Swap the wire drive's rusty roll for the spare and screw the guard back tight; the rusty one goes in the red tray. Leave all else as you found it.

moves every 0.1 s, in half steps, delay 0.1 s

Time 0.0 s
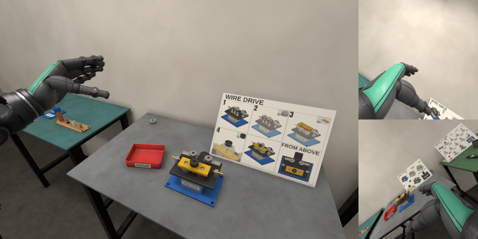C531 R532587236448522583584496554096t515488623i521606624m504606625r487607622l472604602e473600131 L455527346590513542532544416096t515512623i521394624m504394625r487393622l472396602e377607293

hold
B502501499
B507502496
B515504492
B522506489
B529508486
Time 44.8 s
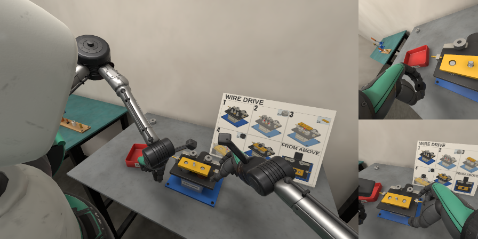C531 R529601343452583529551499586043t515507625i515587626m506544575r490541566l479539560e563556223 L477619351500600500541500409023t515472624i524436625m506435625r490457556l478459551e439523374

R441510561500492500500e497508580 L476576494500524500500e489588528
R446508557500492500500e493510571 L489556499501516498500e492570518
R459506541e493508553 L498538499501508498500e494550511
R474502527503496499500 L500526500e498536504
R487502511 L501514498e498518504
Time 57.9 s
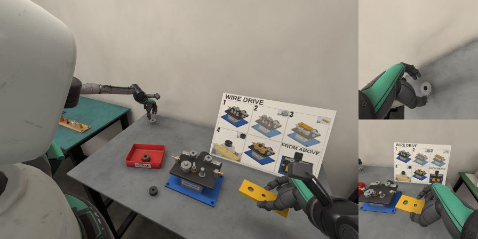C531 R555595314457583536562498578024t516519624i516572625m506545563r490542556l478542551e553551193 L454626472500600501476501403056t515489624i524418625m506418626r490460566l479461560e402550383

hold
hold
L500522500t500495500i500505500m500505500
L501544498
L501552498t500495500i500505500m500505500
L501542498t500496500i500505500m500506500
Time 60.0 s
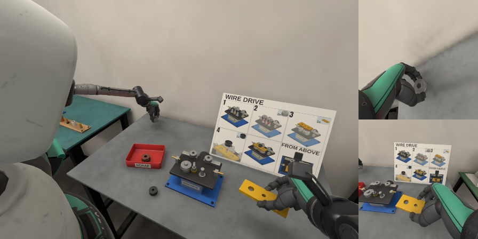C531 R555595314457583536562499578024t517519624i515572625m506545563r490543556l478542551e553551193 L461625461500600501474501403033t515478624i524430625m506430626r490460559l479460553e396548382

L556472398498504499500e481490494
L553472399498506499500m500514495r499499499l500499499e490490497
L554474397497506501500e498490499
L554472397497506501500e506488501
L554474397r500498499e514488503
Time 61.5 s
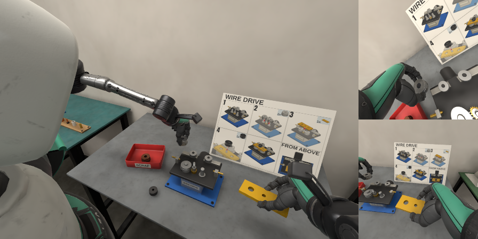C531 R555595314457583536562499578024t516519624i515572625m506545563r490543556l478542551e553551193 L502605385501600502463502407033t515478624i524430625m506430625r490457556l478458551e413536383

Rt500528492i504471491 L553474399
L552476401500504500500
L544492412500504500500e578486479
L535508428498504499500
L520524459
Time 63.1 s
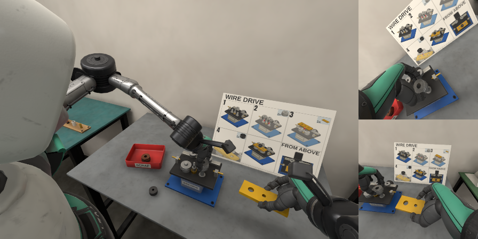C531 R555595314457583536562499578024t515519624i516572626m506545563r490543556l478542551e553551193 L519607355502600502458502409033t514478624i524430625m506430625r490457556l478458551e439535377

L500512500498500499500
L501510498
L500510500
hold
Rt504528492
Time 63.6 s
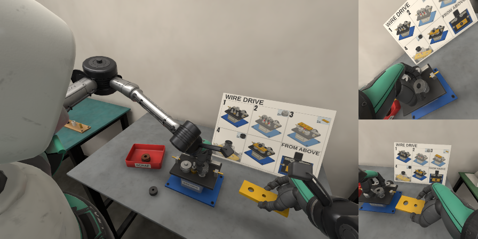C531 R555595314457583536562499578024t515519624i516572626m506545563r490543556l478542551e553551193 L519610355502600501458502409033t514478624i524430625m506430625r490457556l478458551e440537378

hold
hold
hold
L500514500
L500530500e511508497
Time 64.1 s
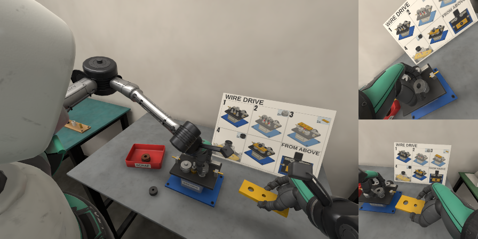C531 R555595314457583536562499578024t516519624i516572626m506545563r490543556l478542551e553551193 L519610355502600501458502409033t514478624i524430625m506430625r490457556l478458551e440537378

L498532499
L500522500
hold
L498502499
L498502499t503471491
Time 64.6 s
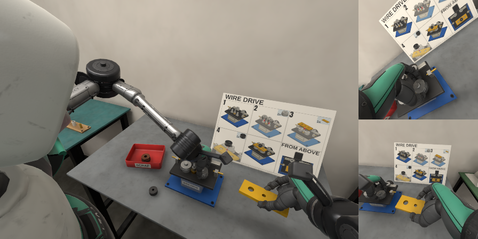C531 R555595314457583536562498578024t516519624i516572626m506545563r490543556l478542551e553551193 L519616355502600501458502409033t514478624i524431625m506430625r490457556l478458551e441539378

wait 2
Lt502485497i499507499m500507498
Lt500501500i500501500m500501500
Li500499500m500499500
Lt500501500i500499500m500499500
Lt500501500i500498500m500498500
Lt500502500i500497500m500497500
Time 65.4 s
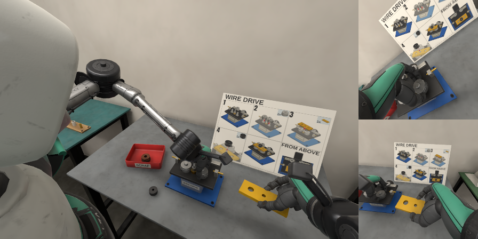C531 R555595314457583536562499578024t516519624i516572626m506545563r490543556l478542551e553551193 L519616355502600501458502409037t514481625i524429626m506428626r490457556l478458551e441539378

Lt501508500i500491500m500492500r500502504l500501503
L500498500t501507500m500492500r500501503
Lt501504500m501495500r500502506l501502506
Lr500501504l500501503
Lr500500504l500500503
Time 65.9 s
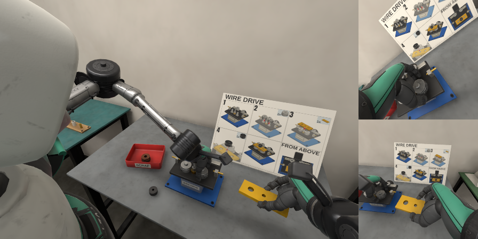C531 R555595314457583536562499578024t516519624i516572626m506545563r490543556l478542551e553551193 L519616355502600501458502409053t515487625i524420626m506420626r490459561l478460556e441539378

Lr500500502l500500502
Lr500500502
Lr500500502
L500486500r500500502l501500501
L500464500r500501501
R491500509 L491442500500494500500r500501501
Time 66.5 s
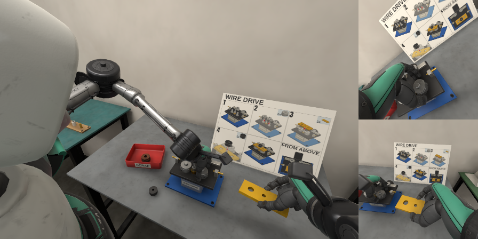C531 R555595314457583536562499578024t516519624i516572626m506545563r490543556l478542551e553551193 L519615355502600501458502409053t515487625i524419626m506420626r490459565l478460558e441539378

R475504525500498500500 L478426499500482500500l500501501e485466498
R453510547498494499500 L452436496500472500500e477468501
R435514569500490500500 L420464492499466502500e468476505
R421520582500488500500 L396504490499462502500
R418516587500488500500 L388528491499462502500
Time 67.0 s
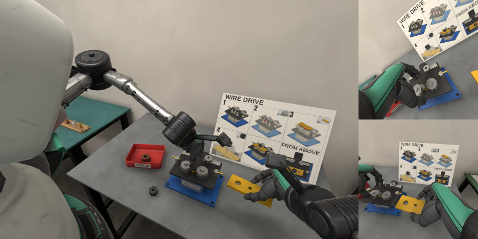C531 R547597323455583534559499580024t516519624i516572626m506545563r490543556l478542551e558552202 L510602354503600501473502404053t515487625i524419626m507420626r490460566l479461560e435532378

R418516587500488500500 L389546489499462502500
R419516585500488500500 L392558488498460504500
R420516584501488498500 L401566489498460504500e484538507
R421518585501490498500 L412578490498460504500e492544507
R430516573503490499500 L431578492499466502500e504544502
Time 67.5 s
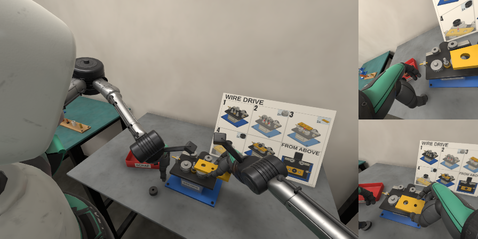C531 R524602347452583528549499587024t516519624i516572626m506545563r490543556l478542551e563557234 L481614351502600501510501400053t515487625i524419626m507420626r490460566l479461560e427541382

R447512555502492501500 L458568493499474502500
R471506532 L483546498499484502500
R489500512 L495522497
hold
hold
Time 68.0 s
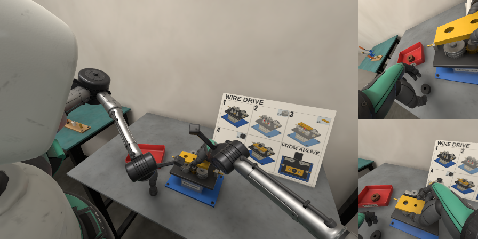C531 R514604357450583526545499589024t516519624i516572626m506545563r490543556l478542551e562559244 L473627350502600501526501403053t515487625i524419626m507420626r490460566l479461560e428547382

R500500500 L500498500
hold
hold
hold
hold
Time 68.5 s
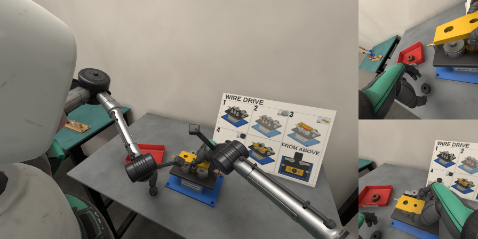C531 R514604357450583526545499589024t516519624i516572626m506545563r490543556l478542551e562560244 L473627350501600501525501403053t515487625i524419626m507420626r490460566l479461560e428547382

R503506499503500499500
R503512499504500500500
R503516499
R500514500502502501500
R500514500
R500510500502500501500
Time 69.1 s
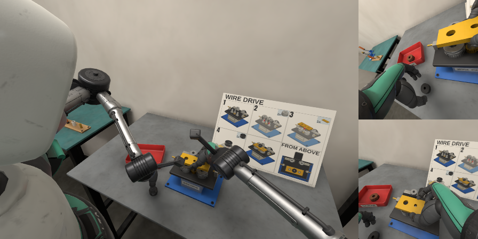C531 R515608357450582528546497589024t516519624i516572626m506545563r490543556l478542551e561562243 L473627350501600501525501403053t515487625i524419626m507420626r490460566l479461560e428547382

R500506500
hold
hold
hold
hold
R500506500 L500520500504498502500t500495500i500505500m500506500
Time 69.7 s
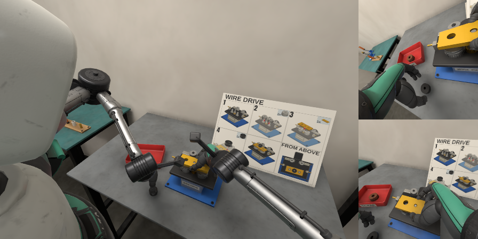C531 R515609357450582529545497589024t516519624i516572626m506545563r490543556l478542551e561563243 L473627350501600501525501403053t515487625i524419626m507420626r490460566l479461560e428547382

R501512498500498500500 L499542497
R503514499500496500500 L499550497504500502500t500495500i500505500m500506500
R503510499500494500500 L500540500t500495500i500506500m500506500
R500506500500502500500 L500522500t500496500i500506500m500506500
R498504499500510500500e500502500 Lt500496500i500506500m500506500
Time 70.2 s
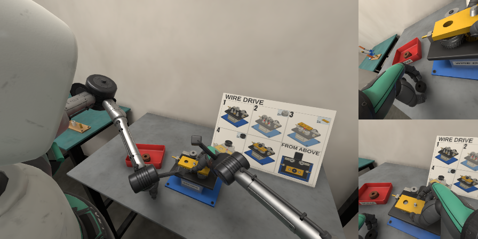C531 R515611357449582527543497590024t517519624i516571626m506545563r490543556l478542551e561564243 L473636350500600503526503403038t515481625i524427626m506429626r490460566l479461560e432552381

R498502499500506500500e501500498 Lt500495500i500506500m500506500
R500502500500498500500e501496503 Lt500495500i500506500m500506500
R502506501 L500500500t500495500i500506500m500506500e503496499
R500508500500498500500 Lt500500499i500506499m500501499e502494501
Lt500498500i500502500m500503499
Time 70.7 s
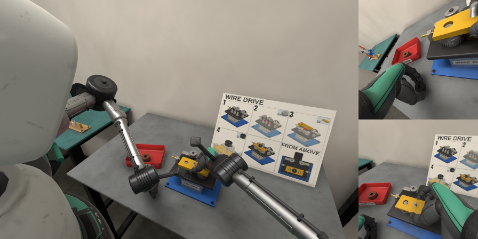C531 R515613357449581528545497589024t517519624i516571626m506545563r490543556l478542551e561564243 L473636350500600503526503403026t515476625i524436626m507436626r490460566l479461560e433553381

Lt501486497i499505498m499507497r500500499l500499499
Lt502477494i498508497m499511496r500500497l501500497
Lt502476493i498509497l501500497
Lm500511495r500500497l501499497
Lt501479494i498510497r500500497l501500497
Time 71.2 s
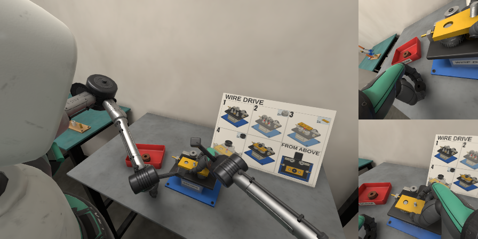C531 R515613357449581529545497589024t517519624i516572626m506545563r490543556l478542551e561564243 L473636350500600503526503403023t516474624i524437625m506436626r490460563l479461557e433552381

Lr500500497l500500498
Lr500500497l500500498
hold
Rt500515497i501485496 Lr500499497l500499498
Rt500499500i500499500
R500502500i500501500
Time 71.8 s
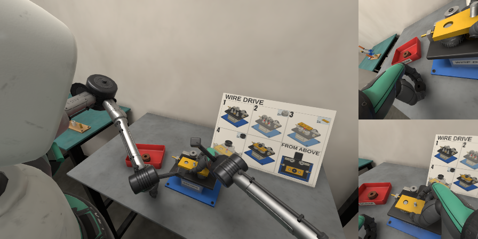C531 R515613357449581529545497589024t517519624i516572626m506545563r490543556l478542551e561564243 L473636350500600503526503403023t515475624i523437625m506437625r490460559l479460553e433552381

Rt500499500i500501500 Lm499511496r499499499l500499499
Rt500499500i500502500
Rt500498500i500502500
Rt499493500i500508500m500499504r500499504l500499503 Lt501479494r500499499l500499499
Rt499490500i500511500m500498507r500499503
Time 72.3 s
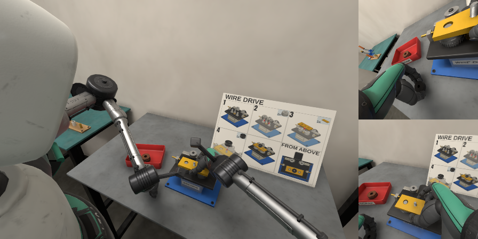C531 R515613357450582528545497589030t517515624i516576626m506545563r490543556l478542551e561564243 L473636350500600503526503403023t515475624i523437625m506437626r490459557l478459552e433552381

Rt498493500i499509500m500498507r500498506l501498506
Rm500500506r500499504l500499503
Rm500501505l500500503
Rr500500502l500500502
Rr500500502
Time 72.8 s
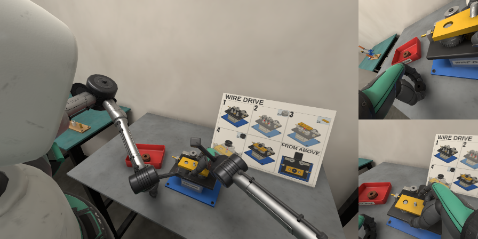C531 R515613357450582528545497589043t515507624i515586626m506543574r490541563l478540558e561564243 L473636350500600503526503403023t515475624i523437625m506437626r490458556l478458551e433552381

R500498500r500500502
R501486498r500500502l501500501
R501466498
R512452486500502500500 L500486500500498500500t500479494r500499499
R530450466498506499500l500499501 L500462500500494500500
R552458442498510499500 L508432502500486500500
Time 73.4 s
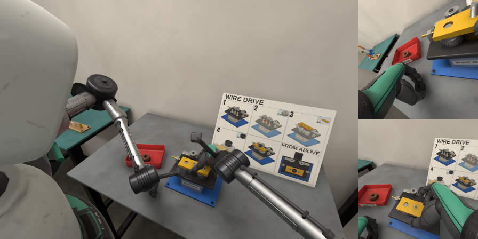C531 R516608356450582529545497589043t515507624i515586626m506544574r490541565l479540559e562561242 L473635350500600503526503404023t515475624i523437625m506436626r490458556l478458551e433552381

R566470427498510499500e507472408 L519408503497474501500e496456498
R575480418498510499500r500500501e500474397 L541398509497464501500t501476493i499511497m500513495e519430490
R578484417500510500500e492478395 L562402511497460501500t502473491i499512496m500514494e542410478
R578484417500510500500 L583418516497460501500t502471490i498513495m500515493
R578484417497510501500 L599436520497460501500t503471490m500516493e570416452
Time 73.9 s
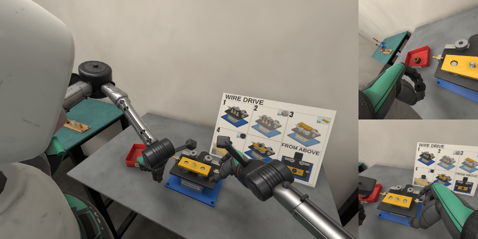C531 R532600339454582533553497584043t515507624i515586626m506544574r490541566l479539560e562555219 L480614352500600502548502412022t514474624i524438625m506436626r490457556l478458551e435538380

R577482419497510501500 L606454524497460501500e580414437
R576482421498510499500 L611464527498460499500i498512496e584432430
R565488428498508499500 L596478521498466499500e570478447
R549488449498506499500 L573486517498476499500
R527494472 L542494512498486499500
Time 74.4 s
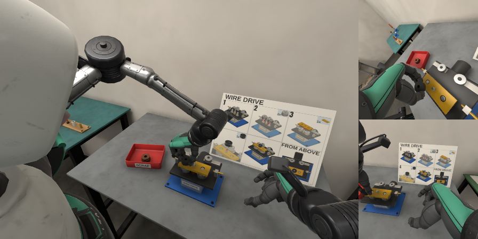C531 R551596318457583536561497579043t515507624i515586626m506544574r490541566l479539560e555552196 L506602358499600500575501434022t513474624i524439625m507436626r490457556l478458551e453523366

R510498490 L517500507
L504500502501498498500
R500498500 Lt504478493i498508497m498512495
Lt504479494
Lm499512495
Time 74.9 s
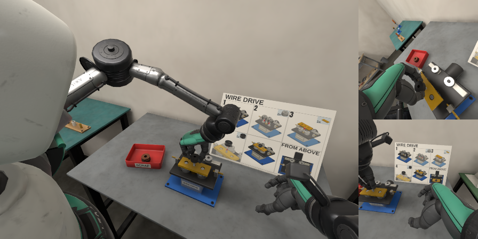C531 R555595315457583536562498579043t515507624i515586626m506544574r490541566l479539560e553551193 L511602359500600500579500439022t514474624i524438625m507436626r490457556l478458551e457525364

hold
R500500500500502500500
hold
hold
L497506501504500502500
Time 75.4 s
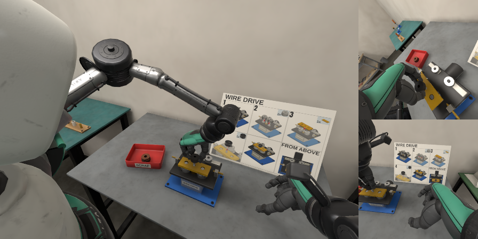C531 R555595314458583536563498578043t515507624i515586626m506544574r490541566l479539560e553551193 L511602359500600500579500439023t516474624i524437625m506436626r490457556l478458551e457525364

L496512503505500503500
L499516502
L499512502
L500510500
L500508500
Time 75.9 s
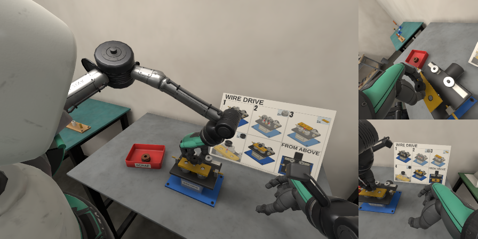C531 R555595314458583536562498578043t515507624i515586626m506544574r490541566l479539560e553551193 L511604360499600502579502439023t516474624i524438625m506436626r490457556l478458551e458526364

L500506500
hold
hold
Lt501479493
hold
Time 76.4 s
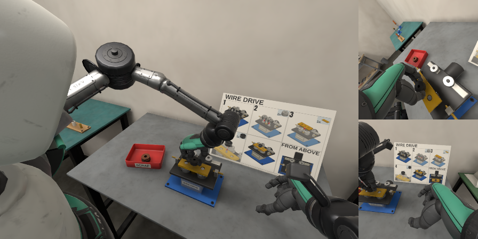C531 R555595314458583536562498578043t515507624i515586626m506544574r490541566l479539560e553551193 L511606360499600502579502439023t516474624i524438625m506436626r490457556l478458551e459527364

hold
L498500499t501480495m500511496
L498502499
L500506500t501481495i499508498
L500510500500508500500m499510496
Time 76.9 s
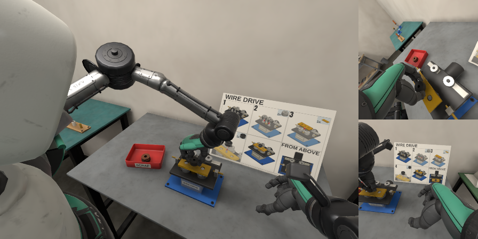C531 R555595314458583536562498578043t515507624i515586626m506544574r490541566l479539560e553551193 L511606360499600502579502439023t515475624i524438625m507436626r490457556l478458551e459527364

L500506500500546500500t501481495i499507498
L498502499500590500500e469470510
L498502499500616500500t501478493i498509497m500511495
L497502501499620502500t501476493m500512495e439464523
L497500501499620502500t501475492i498510497
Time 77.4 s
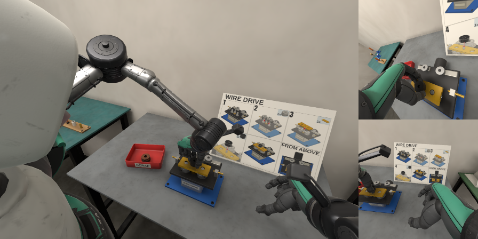C531 R555595314458583536562498578043t515507624i515586626m506544574r490541566l479539560e553552193 L511607359499600502529503404023t516475624i524438625m506437625r490457556l478458551e454523366

L496500500499622502500e413476534
L495500502500622500500t500476492
L495498502500622500500e382528552
R497500501 L494498503498620499500e373554553
L494496506498618499500
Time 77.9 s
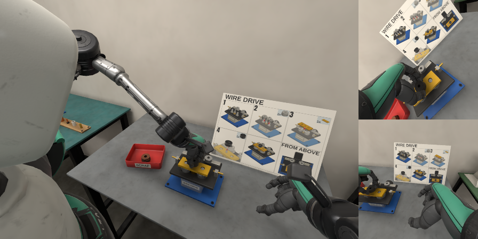C531 R555595314458583536563498578043t515507624i515586626m506544574r490541566l479539560e553551193 L511608359498600502432500427022t517474624i524437626m506437626r490457556l478458551e431520375

L494496506500604500500t498477493i498512496
L494496506500588500500
L494496506500578500500t496478493
L496496507498572499500
L497496510498568499500e482544513
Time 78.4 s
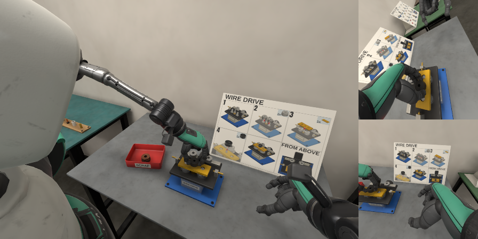C531 R555595314458583536563498578043t515507624i515586626m506544574r490541566l479539560e553552193 L511608358498600503400498501022t518473624i525436626m506435626r490457556l478458551e414526380

L499496511500568500500t496479493m499515494e488568518
Re500500500 L499496511500574500500e495584518
L499496511500584500500e516580513
L499496511497596501500e539568508
L499496511499606502500t495480493i497514495e564544501
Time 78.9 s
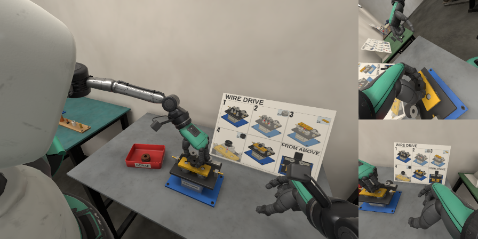C531 R555595314458583537563497578043t515507624i515586626m506544574r490541566l479539560e553552193 L511608358498600503422497563022t517472624i525435626m506435626r490457556l478458551e413541383

L500498509499614502500e591526493
L498498508499620502500e600516484
L499500506499620502500e609512476
L499500506499620502500e610500467
L500500504499620502500
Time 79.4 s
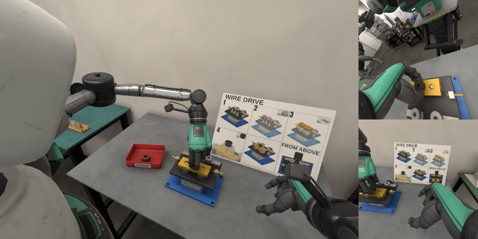C531 R555595314458583536562498578043t515507624i515586626m506544574r490541566l479539560e553552193 L510608358499600502522498598022t513472624i524436625m506434626r490457556l478458551e439549379

L501500503501622503500e593490455
L499502502502622501500t502479494i498512497
L500502500502622501500e565482461
L500502500501614503500e547464464
L501502498501574503500t503477493i498509497
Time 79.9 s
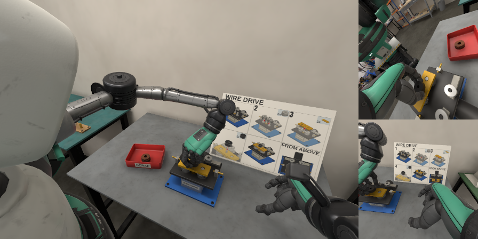C531 R555595314458583536562498578043t515507624i515586626m506544574r490541566l479539560e553552193 L510607359499600502592500539022t512474624i524439625m506436626r490457556l478458551e454547372

L501502498502532501500
hold
hold
hold
L500502500498498499500t501488497i499505498m500507497
L500502500495496497500t499500500i500501500m500501500
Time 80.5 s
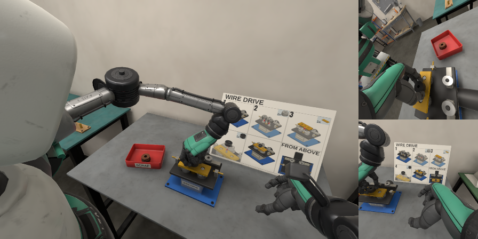C531 R555595314458583536562498578043t515507624i515586626m506544574r490541566l479539560e553552193 L511607359499600503598501517022t514475624i524438625m506436626r490457556l478458551e458543369

L500502500495492497500t500501500i500499500m500499500
L500502500497480501500t500501500i500498500m500499500
L500500500499444502500t500501500i500498500m500498500e488506509
L502498501499406502500t500502500i500497500m500498500
L502498501499386502500t501505500i500491500m500493499r500501504l500502503e450510532
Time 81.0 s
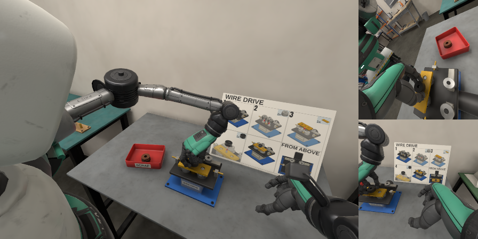C531 R555595314458583536562498578043t515507624i515586626m506544574r490541566l479539560e553552193 L510608359500600500594500534028t513477624i524436625m506434626r490457556l478458551e456544370

L501498503497382501500t501502500i499491500m500493499l500501503
L500494504497380501500t501500500i499495500m500496499r500502506l500501503e418500541
L498492504497380501500i499500500r500501504l501502504
L499494502499380502500t501499500i500502500m500501500r500500504e397488534
L499496502498380499500t501499500r500500503l501501503
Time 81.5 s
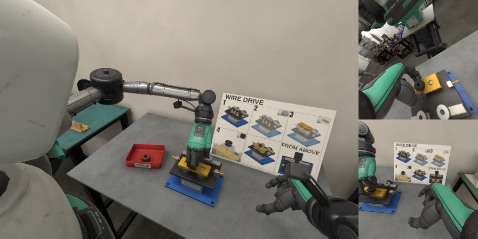C531 R555595314458583536562498578043t515507624i515586626m506544574r490541566l479539560e553551193 L511607359500600501520500598037t514479624i523427626m506427625r490459562l478460555e439545379

L501496503498382499500e394480519
L499494502498384499500r500500502l500500502
L499496502498392499500r500500502e419462501
L500496500499402497500
L499496497501412498500e464434487
